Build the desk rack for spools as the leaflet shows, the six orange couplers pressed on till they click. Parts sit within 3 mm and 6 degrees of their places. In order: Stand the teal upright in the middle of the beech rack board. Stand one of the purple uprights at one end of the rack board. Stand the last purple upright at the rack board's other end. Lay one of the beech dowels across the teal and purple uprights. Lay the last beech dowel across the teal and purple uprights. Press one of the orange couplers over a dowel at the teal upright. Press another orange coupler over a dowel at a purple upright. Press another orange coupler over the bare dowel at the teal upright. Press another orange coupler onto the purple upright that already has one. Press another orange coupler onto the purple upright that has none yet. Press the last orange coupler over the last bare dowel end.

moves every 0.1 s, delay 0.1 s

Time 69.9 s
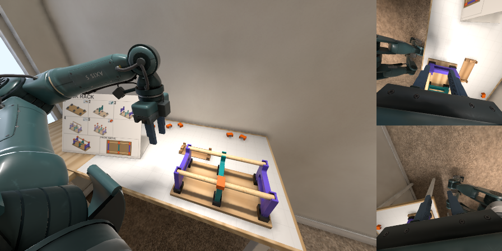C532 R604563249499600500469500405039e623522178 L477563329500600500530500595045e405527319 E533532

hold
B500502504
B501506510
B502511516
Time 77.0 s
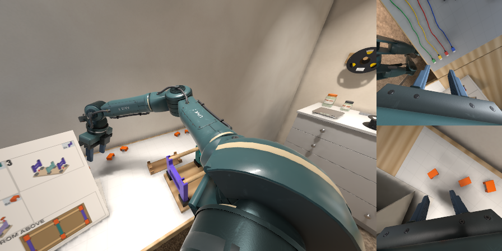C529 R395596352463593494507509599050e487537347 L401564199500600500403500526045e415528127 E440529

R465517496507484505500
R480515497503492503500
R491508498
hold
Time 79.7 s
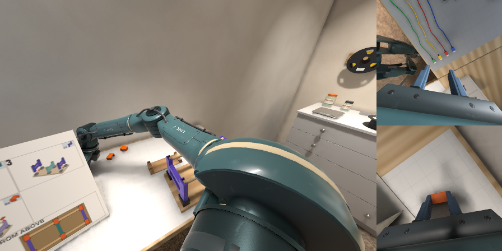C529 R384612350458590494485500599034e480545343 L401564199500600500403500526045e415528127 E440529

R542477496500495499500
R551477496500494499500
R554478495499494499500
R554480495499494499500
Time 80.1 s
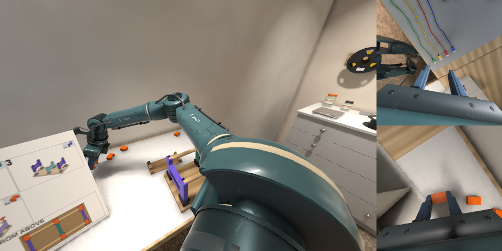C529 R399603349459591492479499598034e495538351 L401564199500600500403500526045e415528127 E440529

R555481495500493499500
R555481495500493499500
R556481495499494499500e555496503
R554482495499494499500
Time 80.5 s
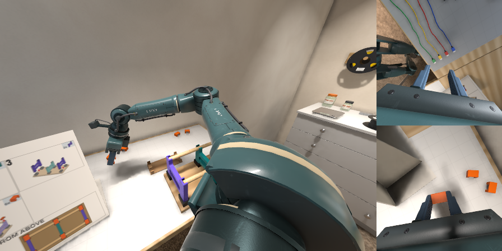C529 R423595346460591488470499595034e519535357 L401564199500600500403500526045e415528127 E440529

R555482494499493499500
R556483495500493500500
R556484495500494500500
R555484495499494499500
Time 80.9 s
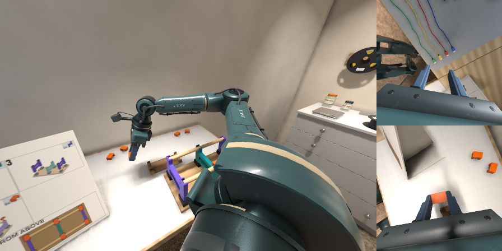C529 R450586344461591484460499592034e549540353 L401564199500600500403500526045e415528127 E440529

R555485495499494499500
R555487495500494499500
R551491496500494500500
R536499497
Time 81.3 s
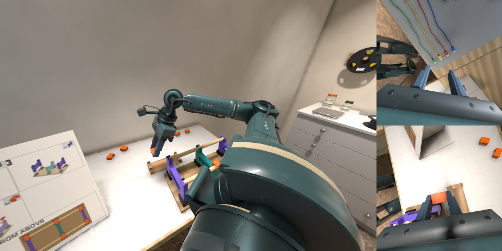C529 R474580342462591481453499588034e569550344 L401564199500600500403500526045e415528127 E440529

R520506499
R509506500
hold
hold
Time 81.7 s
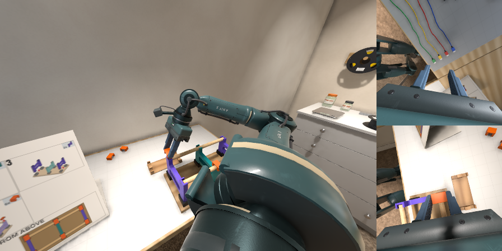C529 R482582341463591480451499587034e573552341 L401564199500600500403500526045e415528127 E440529

hold
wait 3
R500504499499499500500
R500509499e500504499
R500511499
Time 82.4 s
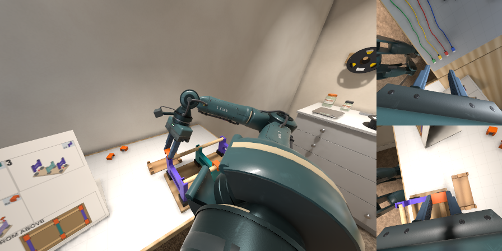C529 R482583341463590478450500587034e573553340 L401564199500600500403500526045e415528127 E440529

R500510500
R500506500500500499500
R500502500
hold
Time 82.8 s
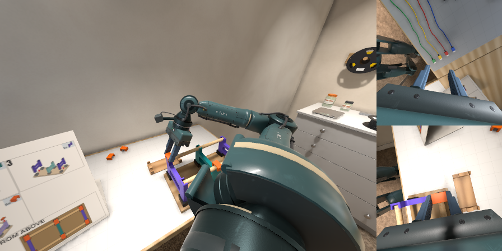C529 R482587341464591478450501587034e573554340 L401564199500600500403500526045e415528127 E440529

hold
R500503500
R500506500
R500508500
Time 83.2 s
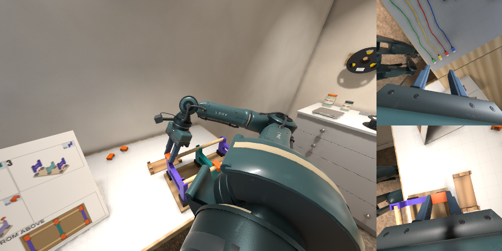C529 R482588341464591478450501587034e574554340 L401564199500600500403500526045e415528127 E440529

R501510500500500499500
R502513500
R502517500499500498500
R502518499499500497500
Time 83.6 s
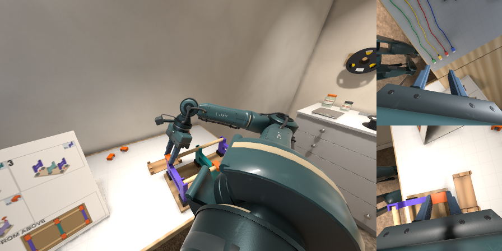C529 R481589341463590479450500587034e574554340 L401565199500600500403500526045e415528128 E440529

hold
R502517499
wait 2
R502512499
R501508499499500498500
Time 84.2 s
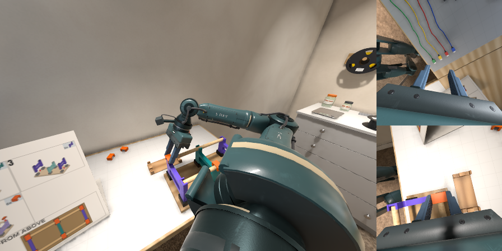C529 R481589342463590479450500587034e574554340 L401565199500600500403500526045e414528128 E440529

R500503499
R500499499500500499500
R500497499
R500496500
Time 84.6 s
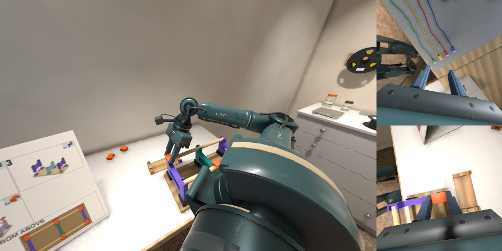C529 R482588341463591479450500587034e574553340 L401564199500600500403500526045e415528127 E440529

hold
hold
R500499500
hold
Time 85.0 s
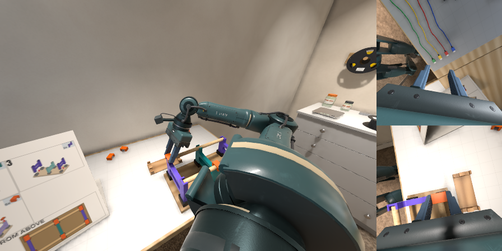C529 R482588341464591479450500587034e574553340 L401564199500600500403500526045e415528127 E440529

hold
hold
R500502500
R500504500499500500511
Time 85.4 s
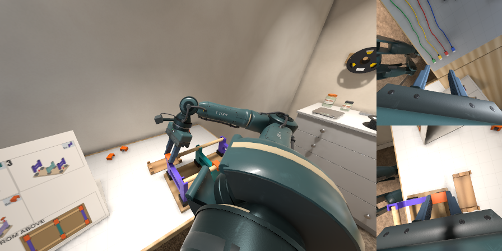C529 R482588341464591479450500587034e574553340 L401564199500600500403500526045e415528127 E440529

hold
R500501500
hold
hold
hold
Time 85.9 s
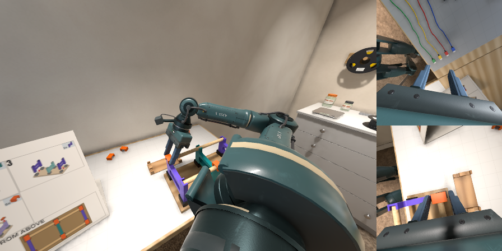C529 R482589341463590478450501587045e574553340 L401564199500600500403500526045e415528127 E440529

R498490500500501499500
R492481502501502499500
R476481509501505498500
R460488516500507496505
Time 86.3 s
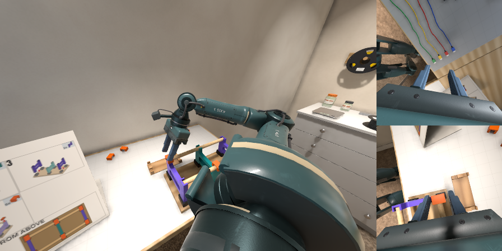C529 R479583342464591480452501588045e572552342 L401564199500600500403500526045e415528127 E440529

R450498520500509496500
R446505521501510496500
R447510521502510496500e445477518
R447513521502510496500e445479513
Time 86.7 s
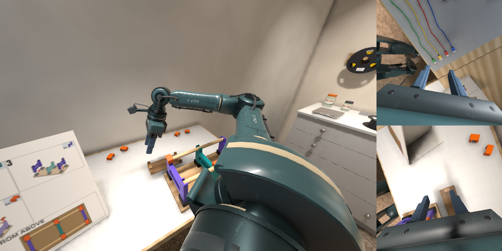C529 R454584351469594485466504594050e546539354 L401564199500600500403500526045e415528127 E440529

R448515521502510497500e445483508
R448517520502510497500e444489504
R449516521502510497500e443493500
R448517521502510497500e441496495
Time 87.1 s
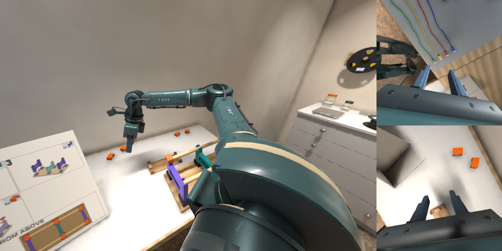C529 R434589359472596491479503598050e527533357 L401564199500600500403500526045e415528127 E440529

R448519521502511497500
R450519521502511497500
R452520520503510498500
R456521518503509498500
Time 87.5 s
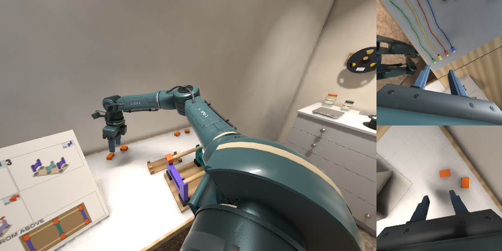C529 R412596368476597497495502600050e500534352 L401564199500600500403500526045e415528127 E440529

R469520513502506499500
R484516507
R495509504
R499503502
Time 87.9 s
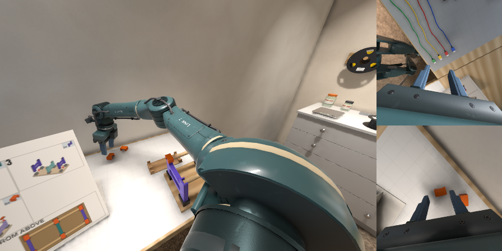C529 R400604372478597500502500600050e481541344 L401564199500600500403500526045e415528127 E440529

hold
hold
R500501501500501500500
hold
R500500500
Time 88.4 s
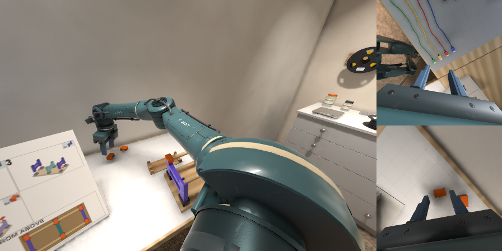C529 R400604372477597501502500600050e481541344 L401564199500600500403500526045e415528127 E440529

hold
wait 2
R500508499500499500500
R500515499500498500500
R501520499
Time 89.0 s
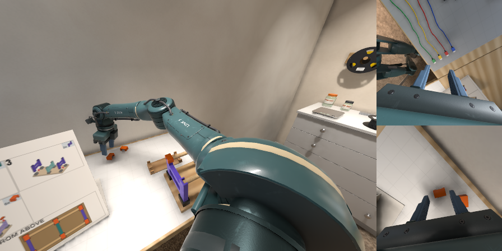C529 R400606372477597500502500600050e481543343 L401564199500600500403500526045e415528127 E440529

R501521499500499500495
R500518500
R500513500
R500506500
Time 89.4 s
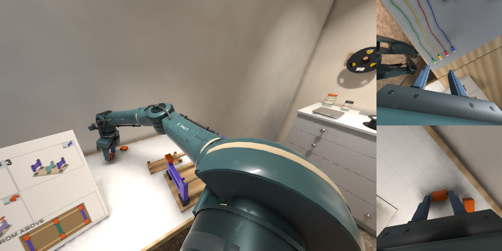C529 R400614372478597500500500600045e480546343 L401564199500600500403500526045e415528127 E440529

hold
hold
R500500500500500500460
R500500500500500500460
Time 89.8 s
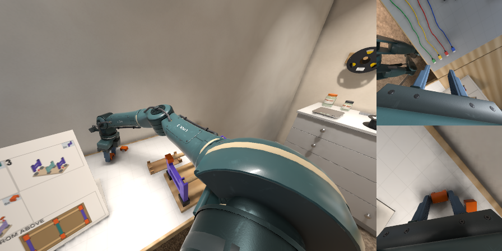C529 R400615372477597500500500600045e480547343 L401564199500600500403500526045e415528127 E440529

R500500500500500500464
hold
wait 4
R507491499500499500500
R518482498500498500500
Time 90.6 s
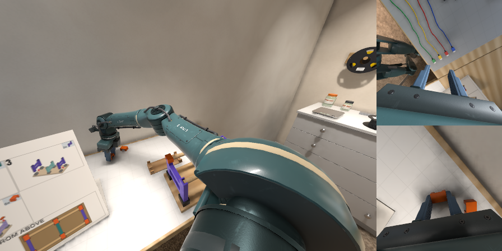C529 R400615372477597500500500600034e480547343 L401564199500600500403500526045e415528127 E440529

R535477497500496500500
R549477494500493499500
R556477493499492499500e561479520
R559478493499491499500
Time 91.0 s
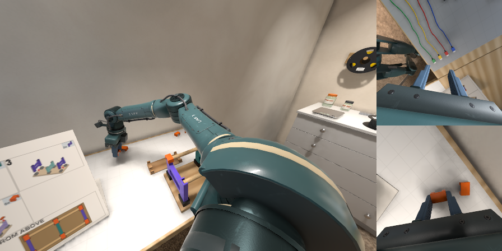C529 R417605370478597499492499600034e504537354 L401564199500600500403500526045e415528127 E440529

R561480492499491499500
R562481492499491499500
R561481493499492499500
R560481493500492499500
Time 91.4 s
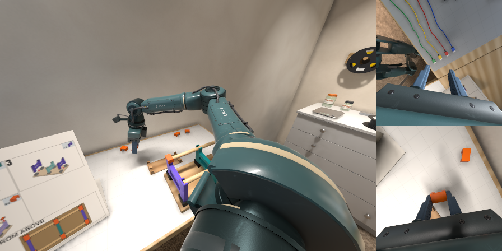C529 R444597367478597496480500598034e532536357 L401564199500600500403500526045e415528127 E440529

R561482493500491499500
R561482493499491499500
R561483493499491499500
R562483493499491499500
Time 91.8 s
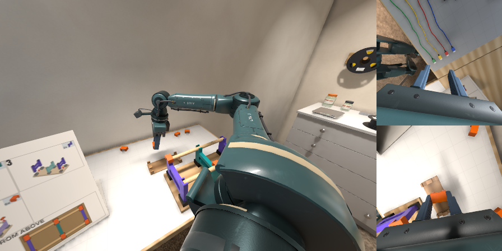C529 R467590364479597494469499595034e551541353 L401564199500600500403500526045e415528127 E440529

R562484493499492499500
R562485493499492500500e538531472
R561487493500491500500e534531470
R557492493500492499500e530520470
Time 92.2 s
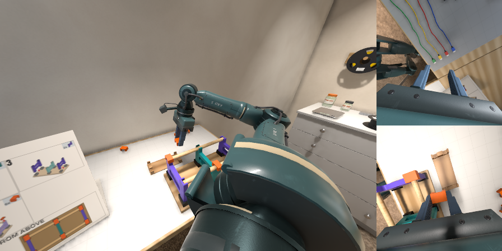C529 R497582360479597491456499590034e575557338 L401564199500600500403500526045e415528127 E440529

R542500495499495499500e523505476
R525505497e517500482
R512505499e508498491
hold
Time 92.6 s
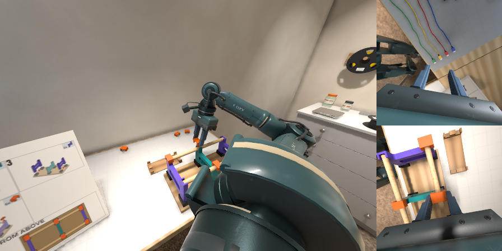C529 R512583358480597489451500587034e583558330 L401564199500600500403500526045e415528127 E440529

hold
hold
hold
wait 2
R500505501
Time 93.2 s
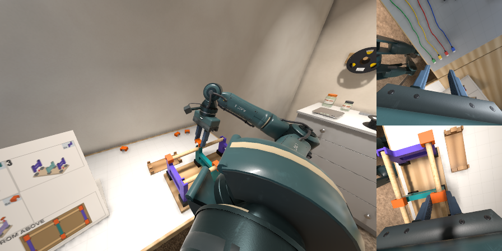C529 R513583358480597489451500587034e583558330 L401564199500600500403500526045e415528127 E440529

R501510501
R501511500500500499500e505494496
R500510500e504492497
R500506500
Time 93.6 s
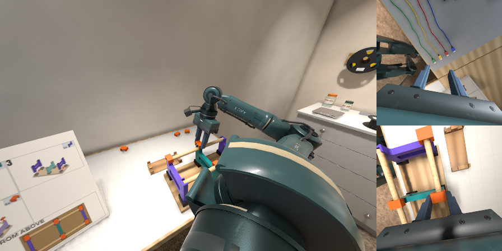C529 R513586359481597489451500587034e584557329 L401564199500600500403500526045e415528127 E440529

hold
hold
hold
R500502500
R500506500
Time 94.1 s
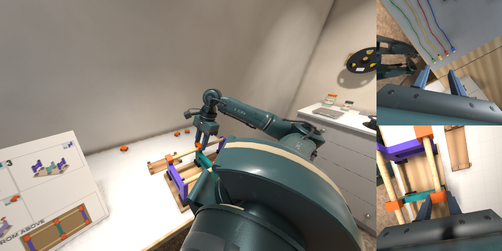C529 R513588359481598489451500587034e585556328 L401564199500600500403500526045e415528127 E440529

R500508500
R501509500
R502512499499500499500
R502516499
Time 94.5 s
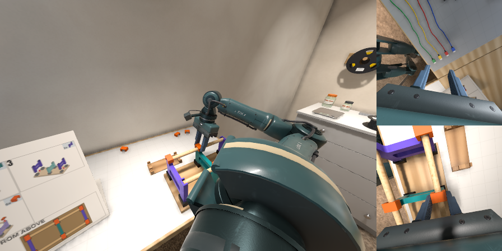C529 R513590359480597489451499587034e585556328 L401564199500600500403500526045e415528127 E440529

R502516499
R502516499
hold
hold
R501512499
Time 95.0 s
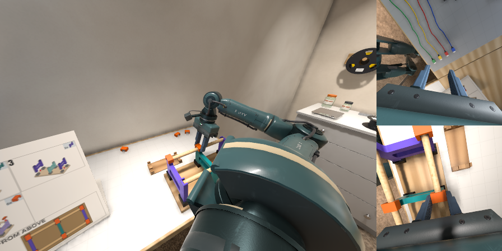C529 R513590360480597489451499587034e586556328 L401565199500600500403500526045e415528128 E440529

R501507499
R501503499499500499500
R500500499
R500498499
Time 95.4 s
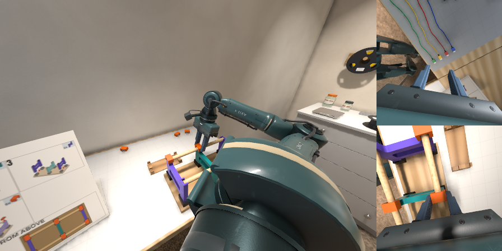C529 R513589359480597489451500587034e585556328 L401564199500600500403500526045e415528127 E440529

R500496499
R500496500500500500500
hold
hold
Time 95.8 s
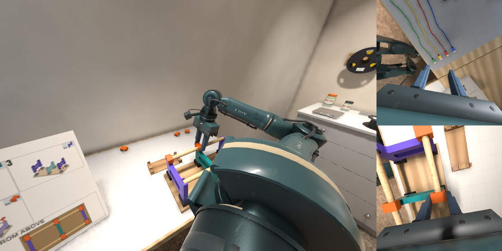C529 R513589359481597489451500587034e585556328 L401564199500600500403500526045e415528127 E440529

R500500500
hold
hold
R500502500
R500504500500500500511
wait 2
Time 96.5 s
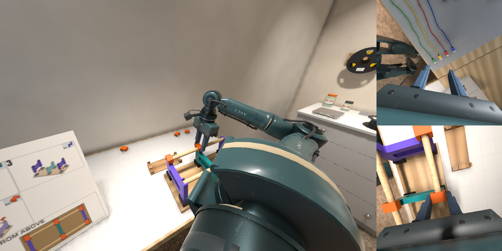C529 R513590359480597489451500587038e585556328 L401564199500600500403500526045e415528127 E440529

hold
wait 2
R498490500500499500500
R493480502501497499500e492500511
R477477507504494499500
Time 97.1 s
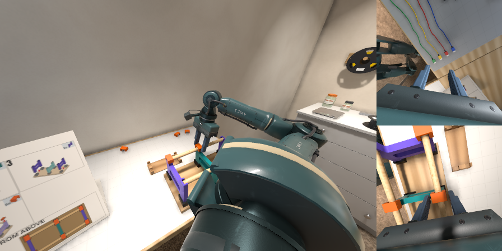C529 R512587359481598489450500586045e584555330 L401564199500600500403500526045e415528127 E440529

R460479511506490498505
R450486514506488497500
R446494516507487498500
R445499516507487498500
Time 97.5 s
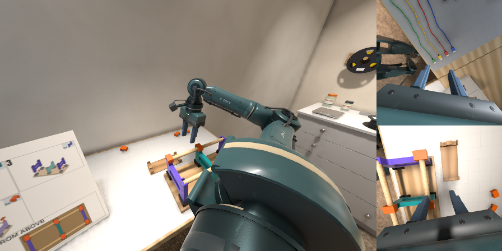C529 R497579363485599494439495579050e572549342 L401564199500600500403500526045e415528127 E440529

R445501516507487497500
R445504516507487497500
R445505516507487497500e448484516
R445506517507487497500
